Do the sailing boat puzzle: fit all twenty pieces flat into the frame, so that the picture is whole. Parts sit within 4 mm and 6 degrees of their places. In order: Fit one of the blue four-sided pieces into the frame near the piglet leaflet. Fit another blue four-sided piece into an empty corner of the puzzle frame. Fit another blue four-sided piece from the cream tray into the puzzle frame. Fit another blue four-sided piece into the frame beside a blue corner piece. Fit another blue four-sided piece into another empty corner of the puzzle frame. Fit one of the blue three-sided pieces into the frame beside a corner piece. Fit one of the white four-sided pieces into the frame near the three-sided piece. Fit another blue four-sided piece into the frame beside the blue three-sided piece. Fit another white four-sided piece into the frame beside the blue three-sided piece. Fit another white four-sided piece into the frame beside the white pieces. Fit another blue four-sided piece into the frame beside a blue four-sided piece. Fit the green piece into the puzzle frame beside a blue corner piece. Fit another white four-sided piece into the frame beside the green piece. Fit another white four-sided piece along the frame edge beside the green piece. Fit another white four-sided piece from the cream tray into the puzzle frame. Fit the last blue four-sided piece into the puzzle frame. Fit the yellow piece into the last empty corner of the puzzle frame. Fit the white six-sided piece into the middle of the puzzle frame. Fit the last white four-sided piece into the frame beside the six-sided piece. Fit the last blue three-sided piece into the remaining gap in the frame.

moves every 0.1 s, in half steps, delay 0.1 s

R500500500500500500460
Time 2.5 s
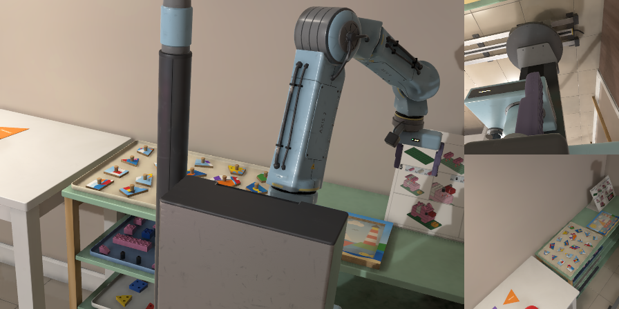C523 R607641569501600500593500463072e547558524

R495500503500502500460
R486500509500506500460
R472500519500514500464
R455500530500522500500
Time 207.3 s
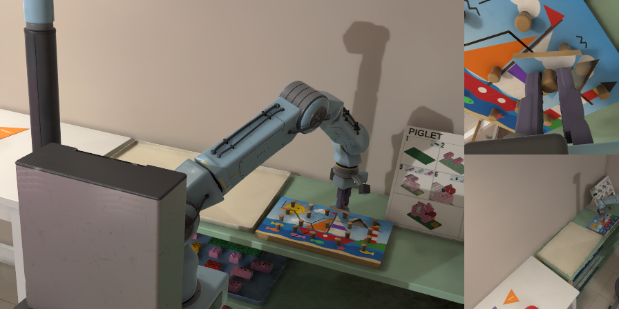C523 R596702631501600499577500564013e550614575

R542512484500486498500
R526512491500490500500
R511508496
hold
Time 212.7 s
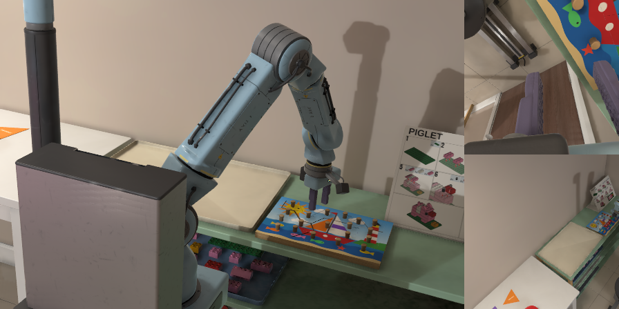C523 R565683592501600499570500572043e529574548

done
